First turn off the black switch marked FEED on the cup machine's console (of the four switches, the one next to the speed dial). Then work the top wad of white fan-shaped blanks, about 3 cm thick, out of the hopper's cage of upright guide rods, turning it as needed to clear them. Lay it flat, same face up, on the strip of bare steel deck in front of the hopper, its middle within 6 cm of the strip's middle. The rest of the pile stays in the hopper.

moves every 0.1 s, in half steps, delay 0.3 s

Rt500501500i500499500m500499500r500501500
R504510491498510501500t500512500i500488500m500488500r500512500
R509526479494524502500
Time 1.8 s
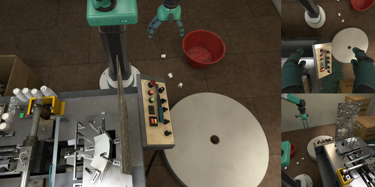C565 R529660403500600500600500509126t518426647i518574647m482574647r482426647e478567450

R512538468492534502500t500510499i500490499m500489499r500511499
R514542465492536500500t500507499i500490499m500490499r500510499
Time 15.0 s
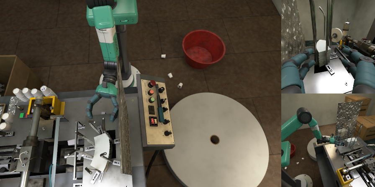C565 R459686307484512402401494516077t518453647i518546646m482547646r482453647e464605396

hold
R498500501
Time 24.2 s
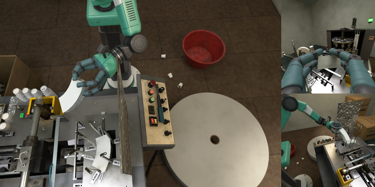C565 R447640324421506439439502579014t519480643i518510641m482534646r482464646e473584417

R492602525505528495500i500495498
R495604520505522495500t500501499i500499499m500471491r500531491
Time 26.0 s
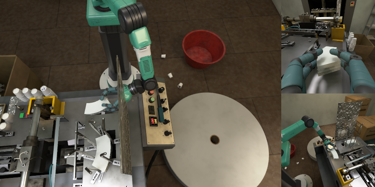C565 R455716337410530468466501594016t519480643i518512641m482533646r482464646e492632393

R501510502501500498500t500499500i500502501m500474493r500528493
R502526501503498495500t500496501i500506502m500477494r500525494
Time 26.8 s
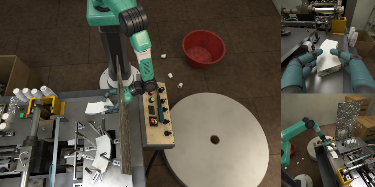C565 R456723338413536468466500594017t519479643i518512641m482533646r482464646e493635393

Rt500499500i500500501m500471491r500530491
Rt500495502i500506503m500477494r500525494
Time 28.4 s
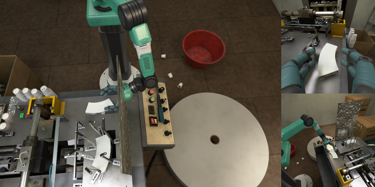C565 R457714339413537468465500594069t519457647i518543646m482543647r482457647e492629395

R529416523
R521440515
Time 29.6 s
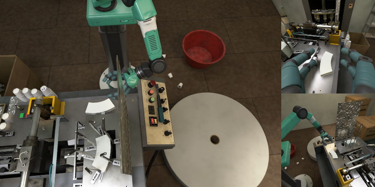C565 R464691345413537468465500594069t519457647i518543646m482543647r482457647e494609405

hold
hold
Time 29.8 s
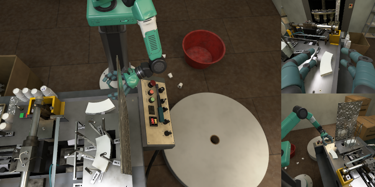C565 R464691345413537468465500594069t519457647i518543646m482543647r482457647e494609405

hold
hold
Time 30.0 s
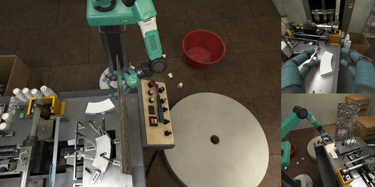C565 R464691345413537468465500594069t519457647i518543646m482543647r482457647e494609405

hold
hold
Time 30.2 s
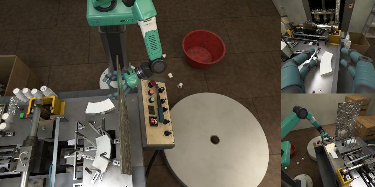C565 R464691345413537468465500594069t519457647i518543646m482543647r482457647e494609405

hold
hold
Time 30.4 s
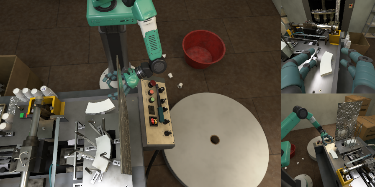C565 R464691345413537468465500594069t519457647i518543646m482543647r482457647e494609405

done
